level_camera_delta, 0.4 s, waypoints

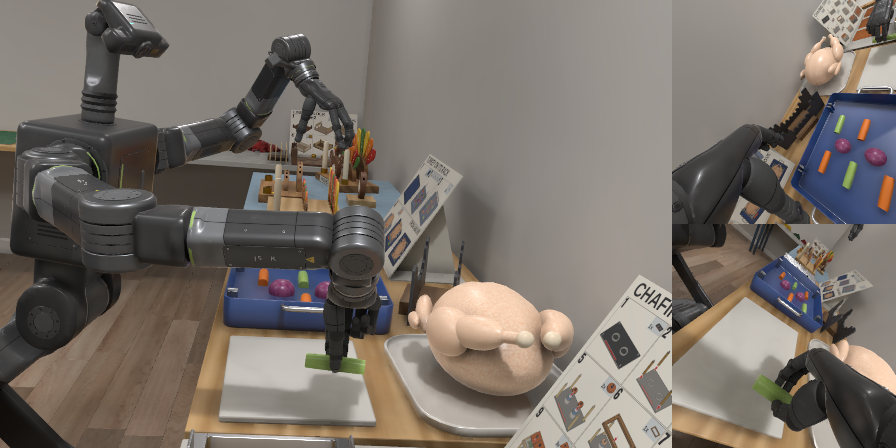R 33 405 967, 0 100 -1, 5 1 100, 15, tips 15 30 124, 24 61 125, 6 61 125, -10 41 58, -21 40 53. L -22 165 1644, 0 100 0, -87 0 49, 96, tips 15 12 123, 21 -106 124, 4 -106 125, -13 -107 122, -28 -104 102. Base. Camera 1349, 2 21 98, 100 -8 0

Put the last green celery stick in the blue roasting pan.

R470480590500535500486t501512496i499495498m499493497r499501498l500500500 L500501501500500500500 B500500500
